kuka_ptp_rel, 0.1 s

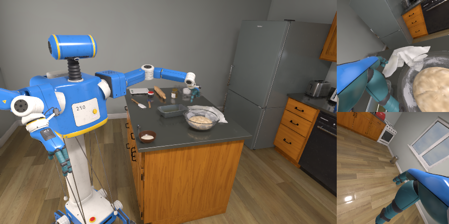R joints 21 123 -13 130 95 -49 45, 462 -330 299, 0 0 -100, 100 0 0, 96, tips 15 -12 123, 21 106 124, 4 106 125. L joints 3 100 -11 69 67 -77 84, 399 790 209, 5 -2 -100, 16 -99 3, 96, tips 15 36 106, 21 -130 107, 4 -131 109. Torso joints 708. Base. Camera 1081 -566 780, -52 75 -42, 81 59 6

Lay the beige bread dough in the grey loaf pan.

R: PTP_REL {A1 0.03, A2 0.04, A3 -0.08, A4 0.05, A5 -0.03, A6 0.07, A7 0.04}
L: PTP_REL {A1 4.39, A2 -1.84, A3 -3.42, A4 -1.47, A5 -1.51, A6 -0.39, A7 -0.40}
